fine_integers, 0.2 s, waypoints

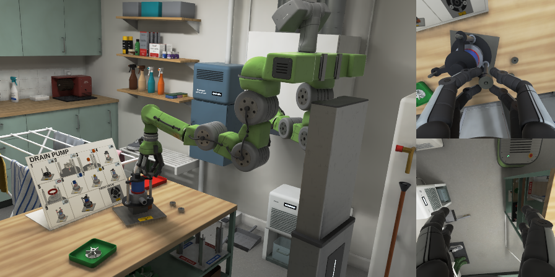R 465 -394 210, 0 0 -100, 0 100 0, 126, tips 18 -74 147, 18 74 147, -18 74 147, -18 -74 147. L 564 246 180, 0 0 -100, -16 -99 0, 13, tips 19 15 147, 18 -15 146, -18 -15 146, -18 15 147. Base. Camera -619 1205 759, 65 -72 -26, -73 -68 5
46503,-39380,20958,-8,-31395,-24,12610,1843,-7382,14668,1842,7364,14674,-1842,7364,14674,-1842,-7364,14674,56429,24559,18026,-31309,2462,-5,1342,1889,1454,14701,1842,-1488,14643,-1842,-1529,14642,-1842,1507,14671,0,0,0

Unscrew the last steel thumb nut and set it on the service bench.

46523,-39379,20952,-8,-31392,-17,12610,1843,-7381,14668,1842,7362,14675,-1842,7362,14675,-1842,-7362,14675,56418,24527,18061,-31317,2325,12,335,1889,854,14701,1842,-988,14643,-1842,-1129,14642,-1842,1007,14671,6,-15,-5
